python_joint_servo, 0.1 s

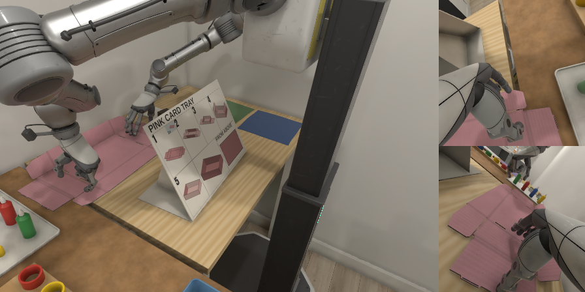R joints 52 25 -81 72 107 -32 -64, 566 29 25, -1 17 -99, -6 98 17, 104, tips 9 -10 133, 25 112 135, 7 112 135, -11 113 131. L joints 32 71 -72 110 72 -64 -112, 446 430 74, 39 15 -91, 84 33 42, 42, tips 12 -11 131, 16 -91 132, 7 -47 80, -11 -44 71. Torso joints 939. Base. Camera -196 785 630, 40 -74 -54, -86 -51 7
right.servo_j([0.911, 0.432, -1.421, 1.260, 1.862, -0.557, -1.110])
right.gripper.move(0.104)
right.move_thumb(0.009, -0.010, 0.133)
right.move_index(0.025, 0.112, 0.135)
right.move_middle(0.007, 0.112, 0.135)
right.move_ring(-0.011, 0.113, 0.131)
left.servo_j([0.560, 1.239, -1.249, 1.924, 1.259, -1.110, -1.954])
left.gripper.move(0.042)
left.move_thumb(0.012, -0.011, 0.131)
left.move_index(0.016, -0.091, 0.132)
left.move_middle(0.007, -0.047, 0.080)
left.move_ring(-0.011, -0.044, 0.071)
torso.move(0.939)
base.move(0.000, 0.000, 0.000)

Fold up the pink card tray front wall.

right.servo_j([0.907, 0.431, -1.416, 1.256, 1.867, -0.560, -1.119])
left.servo_j([0.555, 1.233, -1.279, 1.936, 1.219, -1.112, -2.049])
left.move_thumb(0.013, -0.011, 0.131)
left.move_index(0.017, -0.091, 0.132)
left.move_ring(-0.011, -0.044, 0.072)
